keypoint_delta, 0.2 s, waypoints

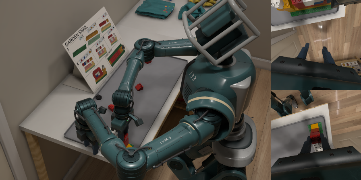R -56 1095 983, 0 100 1, -44 1 -90, 30. L -176 1047 878, 0 100 -1, 67 0 -74, 46. Base. Camera 1188, 0 65 76, 100 1 0

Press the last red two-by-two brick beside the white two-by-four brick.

R499503501495500490505500510 L500500500 B500500500
